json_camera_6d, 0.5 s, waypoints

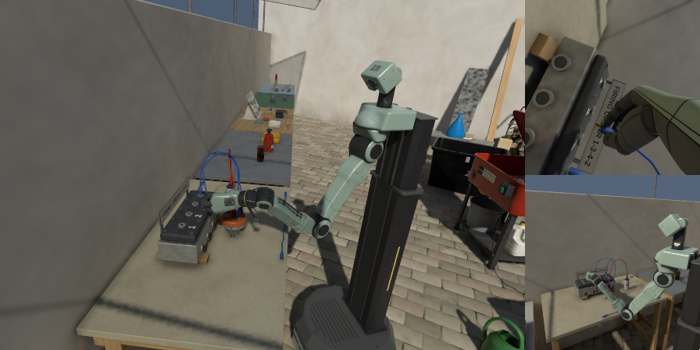R -225 116 1315, -61 -6 79, -79 16 -60, 10, tips 19 40 149, 31 68 150, 8 70 150, -13 51 67. Base. Camera 870, 4 -91 -40
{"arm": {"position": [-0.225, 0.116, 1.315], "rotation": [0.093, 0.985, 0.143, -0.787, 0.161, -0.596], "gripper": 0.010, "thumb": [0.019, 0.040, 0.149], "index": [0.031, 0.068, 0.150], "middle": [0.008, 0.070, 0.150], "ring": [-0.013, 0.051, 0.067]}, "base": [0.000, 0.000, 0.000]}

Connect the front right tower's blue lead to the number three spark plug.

{"arm": {"position": [-0.296, 0.078, 1.385], "rotation": [-0.040, 0.924, 0.380, -0.731, 0.232, -0.642], "gripper": 0.000, "thumb": [0.021, 0.060, 0.142], "index": [0.029, 0.058, 0.146], "middle": [0.007, 0.061, 0.146], "ring": [-0.013, 0.051, 0.067]}, "base": [0.000, 0.000, 0.000]}
